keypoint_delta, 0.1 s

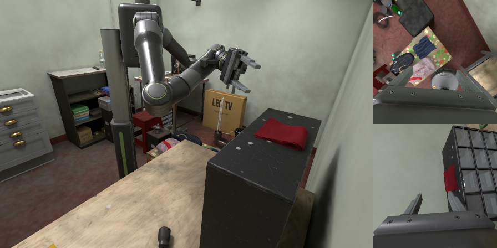R 195 124 580, 38 20 -90, -17 98 14, 66. L 336 389 1404, 0 100 0, 13 0 -99, 110. Camera 534, 1 44 90, 100 -3 0

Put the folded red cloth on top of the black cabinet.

done
